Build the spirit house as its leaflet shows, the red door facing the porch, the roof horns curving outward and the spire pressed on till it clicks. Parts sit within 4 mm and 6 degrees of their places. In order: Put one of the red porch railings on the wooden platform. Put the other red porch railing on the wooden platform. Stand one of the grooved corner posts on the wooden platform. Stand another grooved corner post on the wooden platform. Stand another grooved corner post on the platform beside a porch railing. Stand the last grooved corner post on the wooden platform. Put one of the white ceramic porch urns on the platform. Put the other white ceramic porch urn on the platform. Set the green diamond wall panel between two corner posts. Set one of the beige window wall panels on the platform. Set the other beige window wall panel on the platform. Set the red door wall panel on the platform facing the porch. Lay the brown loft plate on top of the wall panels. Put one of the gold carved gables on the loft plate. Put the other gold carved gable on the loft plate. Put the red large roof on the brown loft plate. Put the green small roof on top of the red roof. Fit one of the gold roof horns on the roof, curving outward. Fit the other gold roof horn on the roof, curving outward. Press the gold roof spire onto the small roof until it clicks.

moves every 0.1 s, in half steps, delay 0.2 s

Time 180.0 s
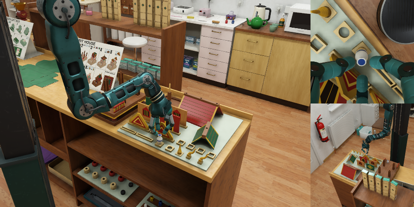C530 R508673488500600500403500526026t500479652i519511653m481511653e435624457

hold
R500518502t500499500i501501500m499501500
R500536504500498500500
R500536502
R500524502
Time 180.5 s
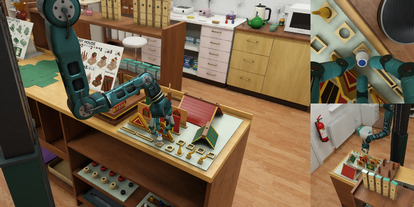C530 R508675488500600499403500525027t500478652i519511653m481511653e435624457

R500510500
R500502500
hold
hold
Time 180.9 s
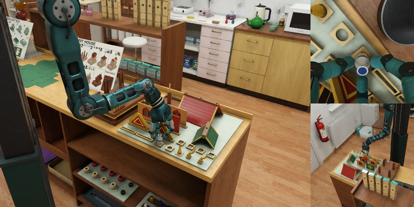C530 R508680488500600500403500525029t500478652i520511653m480511653e435624457

Rt500505500i495497500m505497500
hold
Rt500505500i495497500m505497500
Rt500505500i494497499m505497499
Rt500505500i495497499m505497499
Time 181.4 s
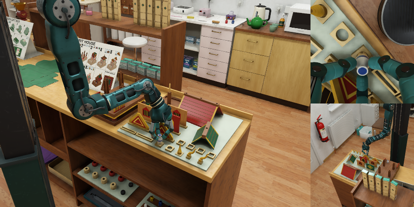C530 R508680488500600500403500525019t500483652i515509653m485509653e435624457

Rt500505500i495497500m505497500
Rt500500499i499500500m502499500
Rt500504498i495497497m504498497
Rt500508496i490494494m509495494
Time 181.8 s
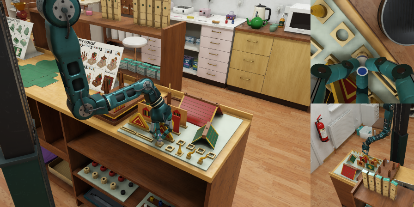C530 R508679488500600500403500525011t500486653i512507653m488507653e435624457

Rt500510495i487492492m512493492
R500494500
R500482500
R496464502
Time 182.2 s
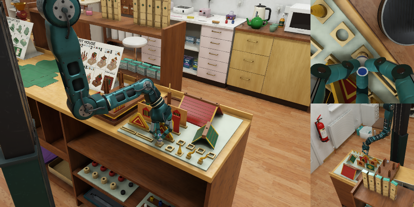C530 R508679488500600500403500525009t500487652i511507652m489506652e435624457

R492444508500498500500
R472440524500492500500
R444450548500486500500
R424462564500482500500
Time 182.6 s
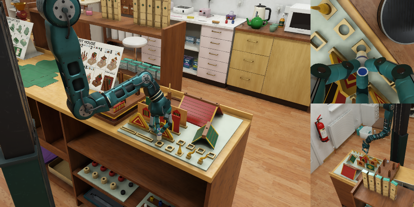C530 R505669491500600500403501522009t500487652i511507652m489506652e435624457

R418470568500480500500
R416472570500480502500
R416474570500480502500
R418474570500480502500
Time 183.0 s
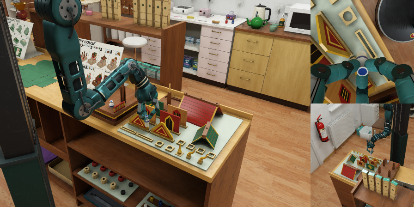C530 R488661505501600499400501508009t500487652i511507652m489506652e432624457

R418472572502478502500
R418472572502478502500
R418474572500480502500
R418472572500480502500
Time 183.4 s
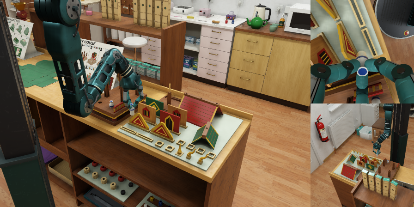C530 R470656520502600500400502492009t500487652i511507652m489506652e432624461

R418472572500480502500
R418472572500480502500
R418472572500480502500
R418476572500480502500
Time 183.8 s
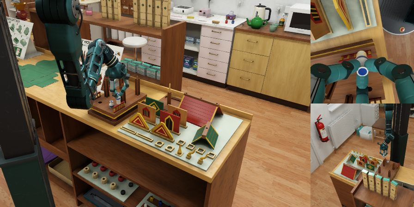C530 R453650535502600500403501478009t500487652i511506652m489506652e431622473

R420486574500480502500
R426508568502480502500
R438538556502484502500
R456558536502490502500
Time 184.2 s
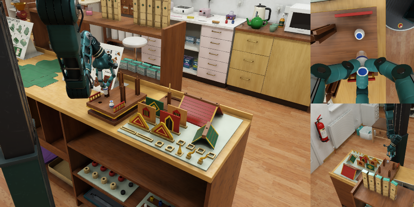C530 R436647551501600499407501463009t500487652i511506652m489506652e425618485

R478562514502494502500
R492554502
R498536498
R500520498
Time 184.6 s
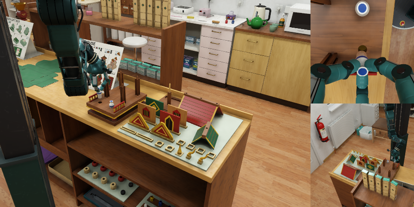C530 R429659556500600500409500458009t500487652i511506652m489506652e424618485

R502508498500500500500
R502502500
hold
hold
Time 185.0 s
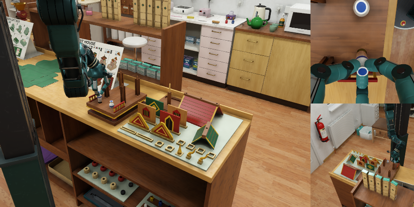C530 R429662556500600500409500458009t500487652i511506652m489506652e424618485

R502500500500500502500
R502500502496500504500
R504502502496500506500
R502504500
Rt500507497i487493492m512495494
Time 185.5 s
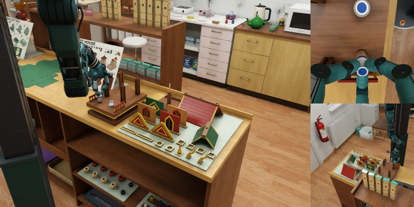C530 R429662556498600498409498458009t500487652i511506652m489506652e424618486

hold
R500502500
R500506500
R500510500
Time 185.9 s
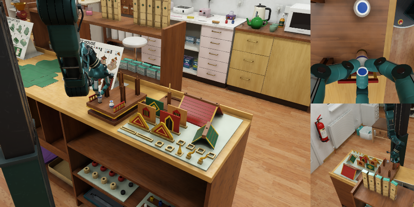C530 R430663556497600498409497458009t500487652i511506652m489506652e425618485

R500512500
R500510500
R500510498
R500510498
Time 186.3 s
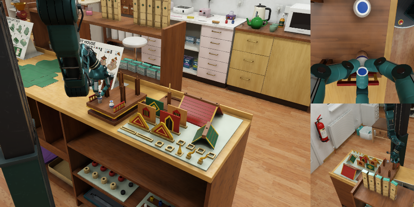C530 R430665556497600498409497458009t500487652i511506652m489506652e425618485

R500510500
R500510500
R500510500
R500508500
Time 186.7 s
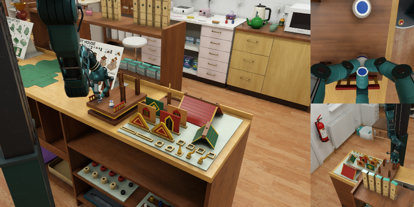C530 R430667556497600498409497458009t500487652i511506652m489506652e425618485

R500504500
hold
hold
Rt500504498i493496496m506497497
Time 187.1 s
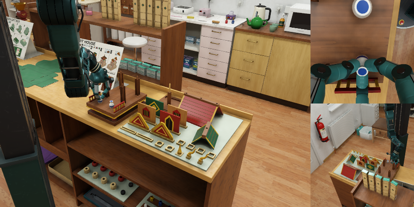C530 R430669556497600498409497458009t500487652i511507652m489506652e425618485

Rt500499500i499500500m501500500
Ri501500500m499500500
Rt500498500i501501500m498501500
Rt500498500i502501500m498501500
Rt500497500i502501500m498501500
Rt500494500i506503500m495503500
Ri505503500
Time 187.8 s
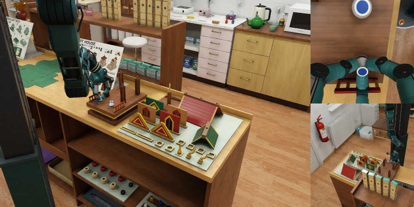C530 R430669556497600498409497458015t500484652i514508652m487508652e425618484

Rm496502500
hold
R500494500
R500482500
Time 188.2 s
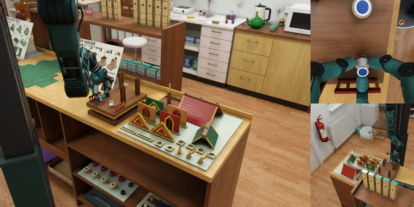C530 R430669556497600498409497458025t500479652i518511652m482510652e425618484

R496466502500496500500
R486448506500490500500
R470444510500480500500
R454456514500468500500
